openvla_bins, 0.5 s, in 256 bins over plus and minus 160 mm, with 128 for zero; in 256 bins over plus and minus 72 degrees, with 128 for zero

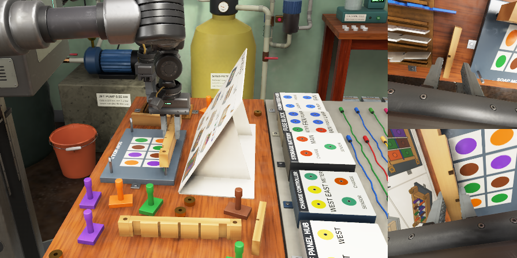R -65 15 1176, 2 89 45, -99 -3 10, 23. L -138 -108 1352, 2 89 45, -18 45 -88, 34. Base. Camera 624, -2 -89 -45

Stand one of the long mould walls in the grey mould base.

128 145 136 128 128 128 1 128 128 128 128 128 128 80 128 128 128
